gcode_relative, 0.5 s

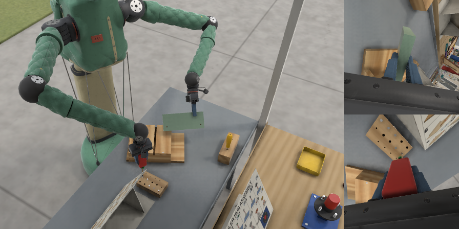R 815 -171 205, 0 0 -100, -13 -99 0, 42. L 697 273 182, 61 -34 -71, 61 -37 70, 18. Base. Camera 1763 -688 1612, -57 42 -71, 58 81 2

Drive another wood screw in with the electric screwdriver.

T1 G91 G1 X-12.2 Y9.6 Z79.4 A0.0 B-0.1 C1.5 S31.9
T2 G91 G1 X-1.0 Y0.1 Z0.8 A0.0 B0.0 C0.0 S0.0
